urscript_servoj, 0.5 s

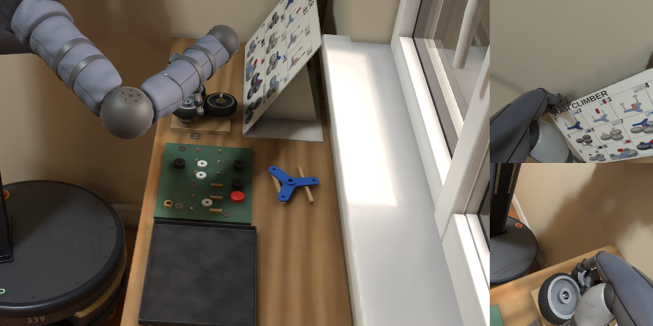R joints 61 61 -67 111 110 -76 -66, 402 -196 843, 0 0 -100, -35 94 0, 68, tips 15 -10 123, 15 102 125, 6 43 74, -10 41 65, -22 39 58. L joints 87 -7 -36 71 26 -115 41, 610 -23 1139, 0 0 -100, -100 0 0, 96, tips 15 12 123, 21 -106 124, 4 -106 125, -13 -107 122, -28 -104 102. Torso joints 609. Camera 111 -1605 1815, 24 74 -63, 97 -24 8
servoj([1.0720, 1.0610, -1.1777, 1.9427, 1.9167, -1.3256, -1.1561]) # right
rq_move(75) # right
set_thumb([0.015, -0.010, 0.123]) # right
set_index([0.015, 0.102, 0.125]) # right
set_middle([0.006, 0.043, 0.074]) # right
set_ring([-0.010, 0.041, 0.065]) # right
set_little([-0.022, 0.039, 0.058]) # right
servoj([1.5193, -0.1171, -0.6343, 1.2449, 0.4497, -2.0091, 0.7166]) # left
rq_move(0) # left
set_thumb([0.015, 0.012, 0.123]) # left
set_index([0.021, -0.106, 0.124]) # left
set_middle([0.004, -0.106, 0.125]) # left
set_ring([-0.013, -0.107, 0.122]) # left
set_little([-0.028, -0.104, 0.102]) # left
set_torso([0.609])

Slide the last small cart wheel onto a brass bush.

servoj([1.0761, 1.0672, -1.1675, 1.9506, 1.9292, -1.3290, -1.1533]) # right
rq_move(106) # right
set_thumb([0.015, 0.002, 0.124]) # right
set_index([0.015, 0.094, 0.126]) # right
set_middle([0.006, 0.044, 0.073]) # right
set_ring([-0.010, 0.040, 0.066]) # right
set_little([-0.021, 0.040, 0.059]) # right
